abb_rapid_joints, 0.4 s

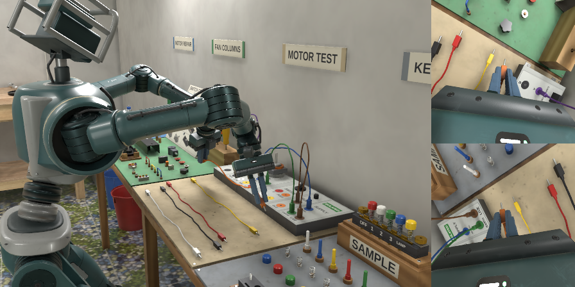R joints 105 27 -120 90 89 -86 -14, 509 -214 94, 6 -41 -91, -96 23 -17, 11. L joints 103 28 -116 91 87 -89 -12, 503 215 94, 5 41 -91, 95 25 17, 11. Torso joints 361. Base. Camera -63 -1224 572, 38 89 -26, 92 -40 -1
T_ROB_R: MoveAbsJ [105.3,26.6,-120.2,90.1,88.7,-86.3,-13.9], vmax, fine, tool0;
T_ROB_R: g_MoveTo 10.8;
T_ROB_L: MoveAbsJ [103.0,28.3,-116.4,91.3,86.5,-89.5,-12.2], vmax, fine, tool0;
T_ROB_L: g_MoveTo 10.8;
Set_torso [360.6];
Set_base [0.0,0.0,0.0];

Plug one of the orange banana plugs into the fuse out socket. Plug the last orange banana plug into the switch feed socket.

T_ROB_R: MoveAbsJ [106.9,40.4,-116.2,100.0,86.9,-72.2,-1.2], vmax, fine, tool0;
T_ROB_R: g_MoveTo 0.0;
T_ROB_L: MoveAbsJ [103.2,36.6,-110.7,100.1,85.2,-75.9,4.6], vmax, fine, tool0;
T_ROB_L: g_MoveTo 0.0;
Set_base [-0.1,0.0,0.0];
